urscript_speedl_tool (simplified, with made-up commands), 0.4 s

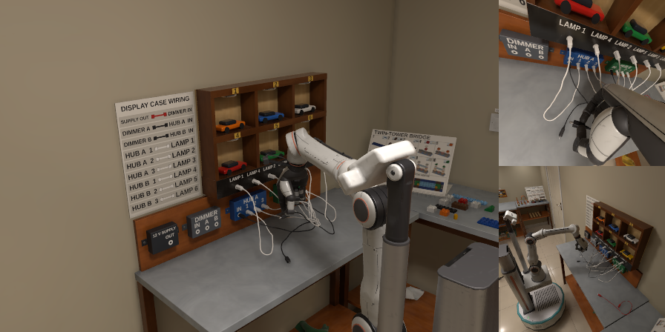R 112 666 1444, 0 95 -32, -14 31 94, 0, tips 24 52 154, 26 80 157, 9 64 89, -14 61 79, -31 59 72. Base. Camera 835, -1 31 95, 100 4 0

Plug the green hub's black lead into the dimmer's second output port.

speedl(in_tool([0.104, -0.005, 0.042, -0.30, -0.03, 0.69]), a=5)
rq_move(255)
set_thumb([0.000, 0.000, 0.000])
set_index([0.000, 0.000, 0.000])
set_middle([0.000, 0.000, 0.000])
set_ring([0.000, 0.000, 0.000])
set_little([0.000, 0.000, 0.000])
set_base([0.000, 0.000, 0.000])
